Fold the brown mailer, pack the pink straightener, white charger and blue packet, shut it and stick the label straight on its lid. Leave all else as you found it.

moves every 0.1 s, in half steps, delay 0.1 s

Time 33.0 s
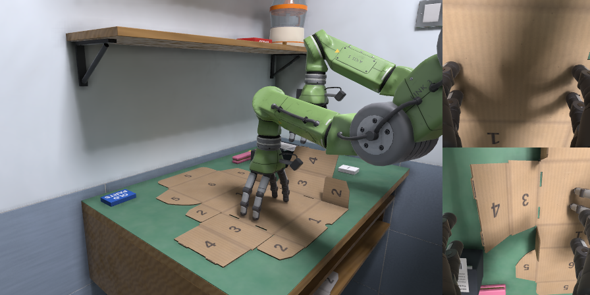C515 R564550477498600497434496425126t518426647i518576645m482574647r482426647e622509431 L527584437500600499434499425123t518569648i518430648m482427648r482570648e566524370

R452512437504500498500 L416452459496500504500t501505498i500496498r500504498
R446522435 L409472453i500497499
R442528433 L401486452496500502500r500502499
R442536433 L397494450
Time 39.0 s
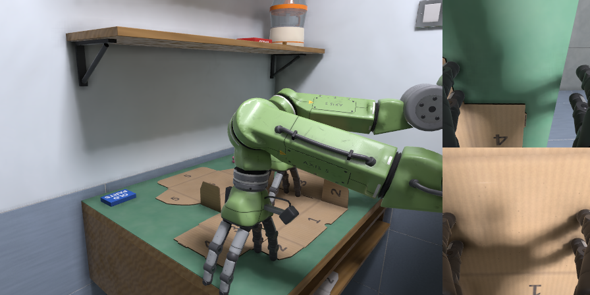C515 R539588449500600501434500425126t518426647i518575647m482574646r482426647e610521422 L510586375495600495434493425126t519574647i518432649m482432648r482574646e578532338

L507464512i500491496m500491497
Ri500493502 L509460514i500489495m500489496
L515458521i500488495m500488496
L522456529i500487495m500487495
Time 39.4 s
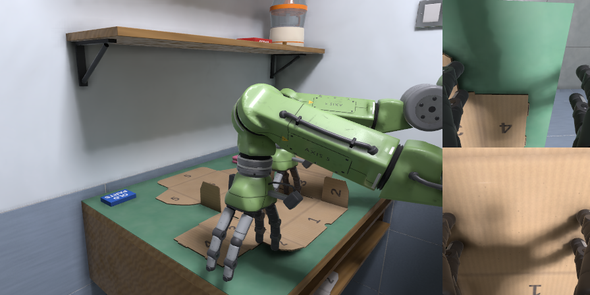C515 R539588449500600500434500425126t518426646i518575647m482574646r482426646e610521422 L511580376495600495434493425125t519574647i518433649m482433649r482574646e578530338

L528460536i500486495m500486495
L534470542i500485494m500485494
Ri500492503 L539486548i500486494m500486494
Rt499511503r500508503 L541498550
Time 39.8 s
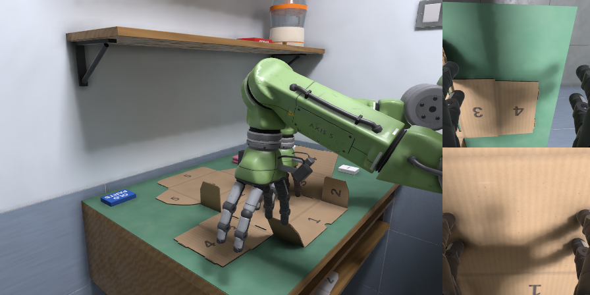C515 R539588449499600501433500425126t518425646i518574646m482574646r482426646e610520422 L516570382495600496433494426126t519574647i518425646m482426647r482574646e577528340

L539506548i500497499
L537512546i500504502m500501500
L532522542i500507504m500503502
Rm500494503 L530532540i500509504m500507503
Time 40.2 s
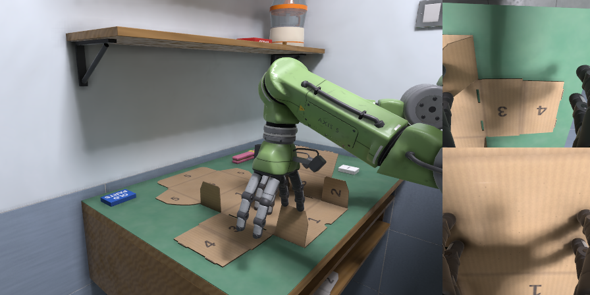C515 R539588449500600501434500425126t518426646i518575646m482575646r482427647e610521422 L526571393495600495434493425126t519574646i518419643m482418643r482574646e579529342

L526542535i500508503m500508503
Rt499510504i500491504r500507503 L520550527i500508503m500508503
L513550519i500508503
Rm500493502 L507546512i500508503m500506503
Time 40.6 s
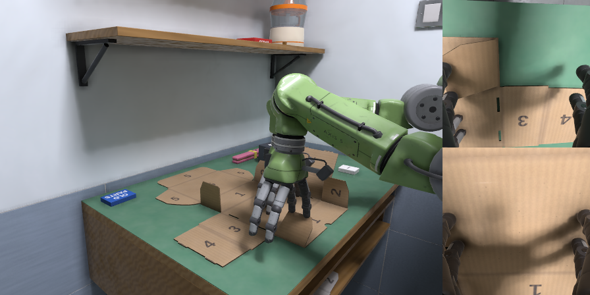C515 R539588449499600501433500425126t518426647i518575646m482575647r482427647e610521422 L532580399496600495434493425126t519574647i518422645m482422645r482574646e580531343

Ri500491503 L500504504i500509503m500507503
Ri500491503 L496454498i500509503m500507503
Ri500491503r500506502 L485430487i500503501m500503501
L473430476i500497500m500499500
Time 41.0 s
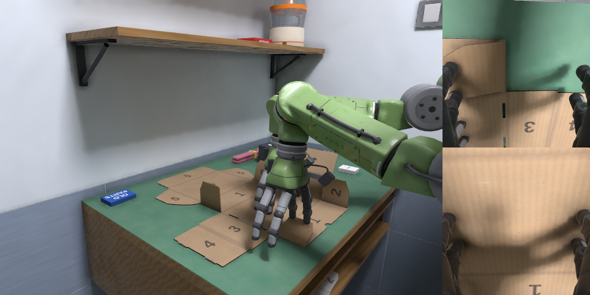C515 R539588449500600500434500425126t518426647i518574647m482574647r482426647e610520422 L532577400495600495434493425126t519574647i518431648m482429648r482574646e579530343

Ri500491503 L458442464i500495499m500497499
L446456459
L422476462
Rt500511503 L400494470
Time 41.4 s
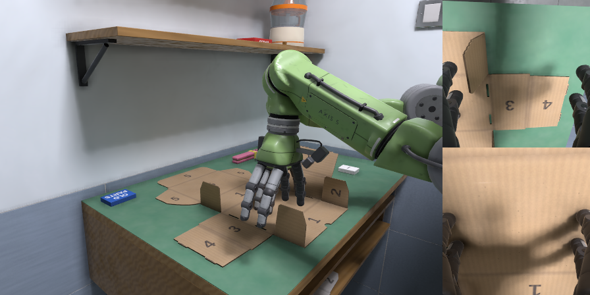C515 R539588449500600500433500425126t518426647i518574647m482574647r482426647e610520422 L524566393495600496434494425126t519574647i518427647m482427647r482574646e577527343

L390508470
L392520466
L394526460
L395528458
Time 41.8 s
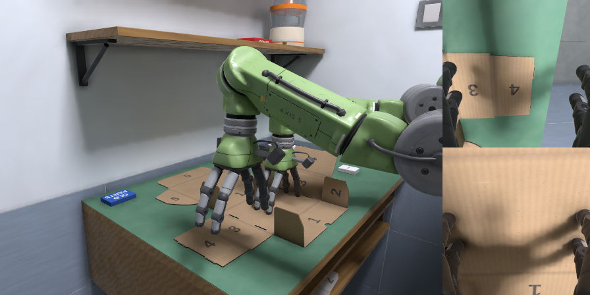C515 R539588449500600500434500425126t519426646i518574647m482574647r482426647e610521422 L503567386496600495434494425126t519574647i518426647m482426647r482574646e566525347

Rt499511503 L398528460
L400526462
L430518474
R510530499 L469508490
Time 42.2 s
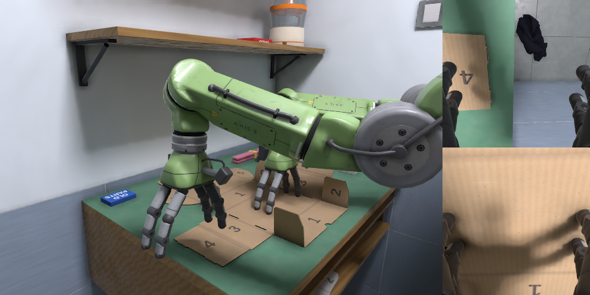C515 R539588449499600500434500425126t519426646i518574647m482574647r482426647e611521422 L481573377497600495434494425126t519574647i518426647m482426647r482574646e552522348

Rt499511504
Rm500495502
hold
hold
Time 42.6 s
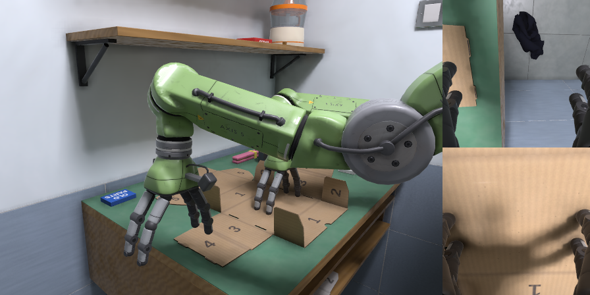C515 R539588449499600500434500425126t518426646i518574647m482574647r482426647e611521422 L478574375496600495434493425126t519574647i518426647m482426647r482574646e550522348

L498502504
L498504504
hold
Rr500507503
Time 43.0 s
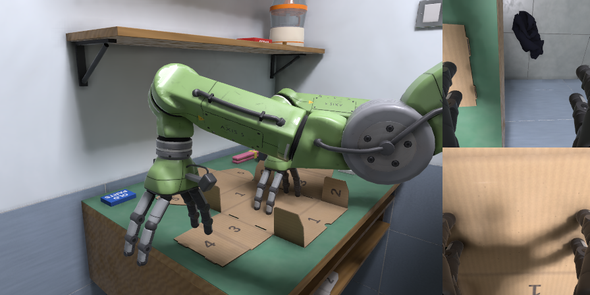C515 R539588449500600500434500425126t518426646i518574647m482574647r482426647e610521422 L477574375495600495434493425126t519574647i518426647m482426647r482574646e550522348

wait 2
L482530495
L467554490
L473542491
Rr500507502 L488516499
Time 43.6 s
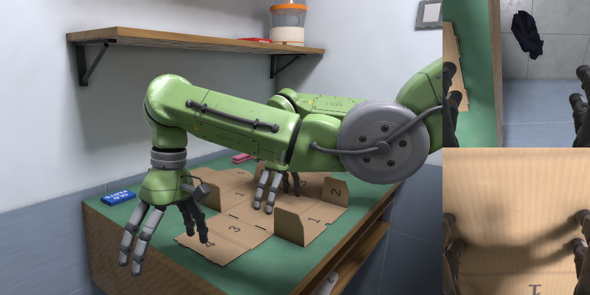C515 R539588449500600501434500425126t518426647i518574647m482574647r482426647e610521422 L474580374496600495434493425126t519574647i518426647m482426647r482574646e548522348

hold
Rm500495502
hold
hold
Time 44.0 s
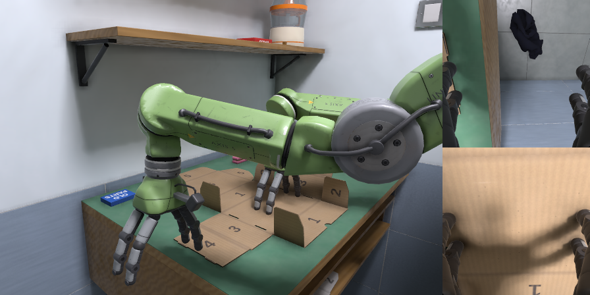C515 R539588449500600500434500425126t518426647i518574647m482574647r482426647e610521422 L473581374496600495434493425126t519574647i518426647m482426647r482574646e547522348

L500516502
L500532502
L500534502
L502526506
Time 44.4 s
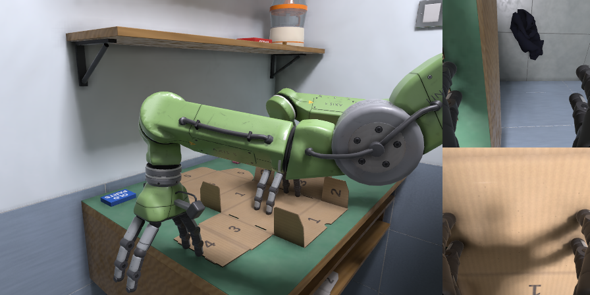C515 R539588449500600500434500425126t518426646i518574647m482574647r482426647e610521422 L473586374496600495434493425126t519574647i518426647m482426647r482574646e547522348

L511516515
L519506523
L517490519
L513476513i500496498
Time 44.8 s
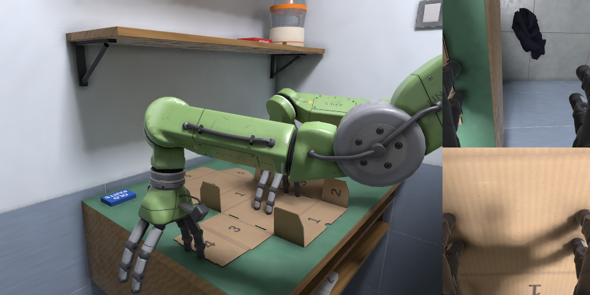C515 R539588449500600500434500425126t518426646i518574647m482574647r482426646e610520422 L475587376496600495434494425126t519574647i518432649m482432649r482574646e548523349

Ri500491503 L511464513i500492496m500492497
L511462513i500489496m500490496
L515462517i500487495m500488495
Rm500496502 L517466521i500486495m500486495
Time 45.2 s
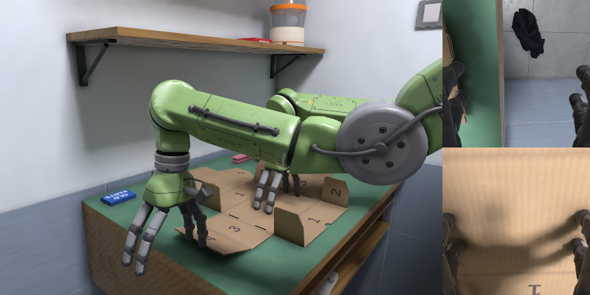C515 R539588449500600500434500425126t518425646i518574647m482574647r482426646e611521422 L476578378495600495434492425124t519574647i518433649m482433649r482574646e549522350

Rr500507503 L521468525i500485494m500485494
L519474525i500484493m500484494
Rm500496501 L500494502i500484493m500484493
L479514477i500484493m500485493
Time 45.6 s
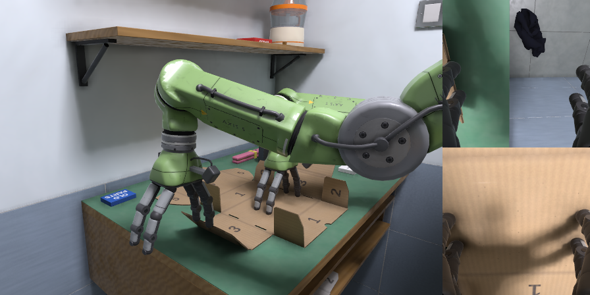C515 R539588449499600500434500425126t518426646i518574647m482574647r482426647e611521422 L479572380495600495434493426126t519574647i518428647m482428647r482574646e550521350

L472538468m500489495
L474550473i500503502m500502501
L483560483i500509504m500508504
L492556492m500509504
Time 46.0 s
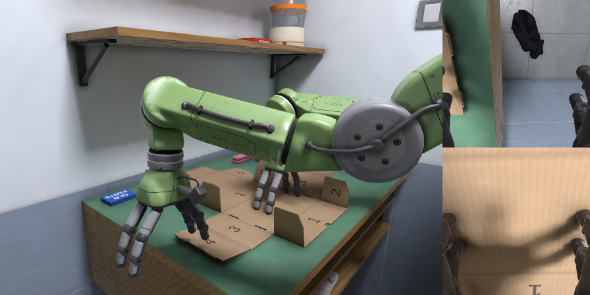C515 R539588449500600500434500425126t518426647i518574646m482574646r482426647e611521422 L473582374496600495434494425126t519574646i518420644m482420644r482574646e547522349

Rt500510504 L506536508i500506503m500506503
L515508521
L517480523
L519460523502500498500
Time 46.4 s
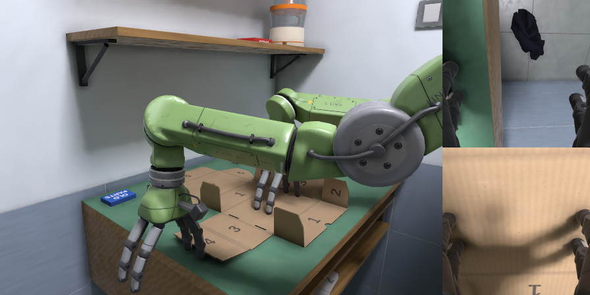C515 R539588449500600500434500425126t519426647i518574646m482574646r482426647e610520422 L475585376495600495434493425126t519574647i518431649m482431649r482574646e548523349

Rr500507502 L526454531506500494500
L532464538510500491500i500492497m500492497
Rt499510503 L536498542509500489500i500489496m500489496
L532528540508500492500i500491496m500491496
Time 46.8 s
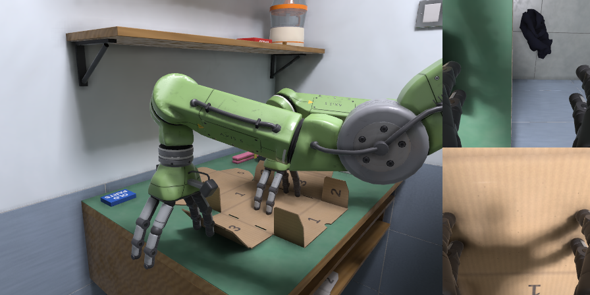C515 R539588449500600500434500425126t519426647i518574646m482574646r482426647e610520422 L480578382500600500433500425126t519574647i518428648m482428648r482574646e550522350

L532548538502500498500
L526546535496500502500
Rt499509503i500491504m500496502 L524528529496500502500i500499499
L517500523500500500500i500501500m500500499
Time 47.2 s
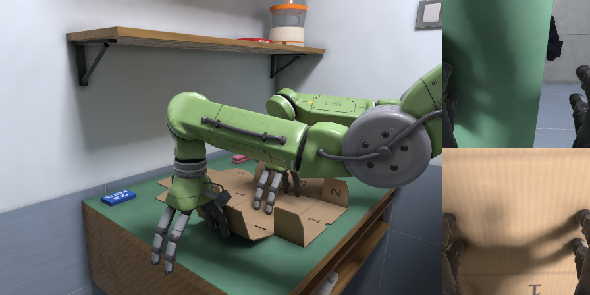C515 R539588449500600500434500425126t518426647i518574646m482574646r482426646e610520422 L486586388501600500433501425126t519574647i518422645m482423645r482574646e552524351

L517478521512500491500i500501500
L517466523523500481500i500501500m500501500
L524464529523500479500i500501501
L530464538519500483500i500501501
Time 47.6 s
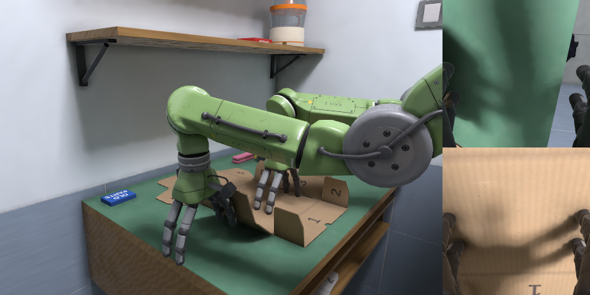C515 R539588449500600500434500425126t518426647i518574647m482574647r482426647e610520422 L490581393509599510434514426126t519574646i518425646m482425646r482574646e552524351

Rt499508503 L537470544511500489500i500501501m500499500
Ri500492503 L537476546506500494500
Rr500506503 L524486533m500498500
L509496514
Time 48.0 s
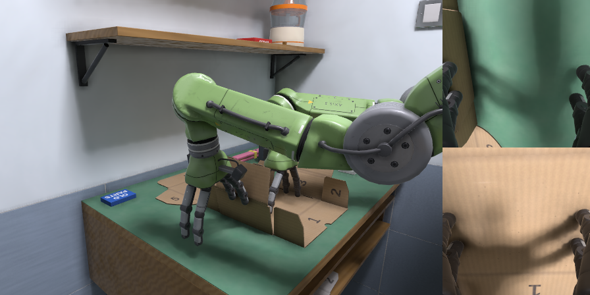C515 R539588449500600500434500425126t518426647i518574647m482574647r482426646e610520422 L498575402516597517436524427126t519574647i518427647m482427647r482574646e553523352

Ri500492502
Rm500497501
Rr500506502
Rt500508502 Lm500497499
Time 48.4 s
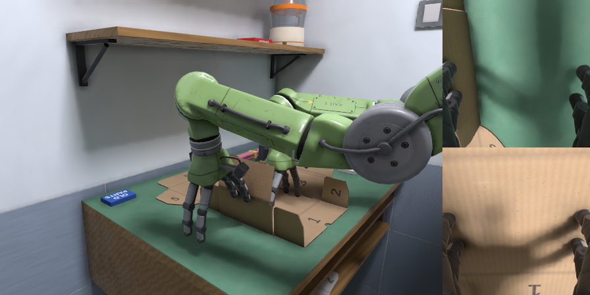C515 R539588449500600500434500425126t518425647i518574647m482574647r482426647e610521422 L498575402516597518436524427126t519574647i518427647m482426647r482574646e553523352

L500482502498500502500t500494500i500505499m500504499r500494500
L502448504494500504500t500489500i500511500m500511500r500488500
L502420506490500509500t500488500i500511499m500511499r500488500
L505410510489500511500t500490500i500511500m500510500r500489500
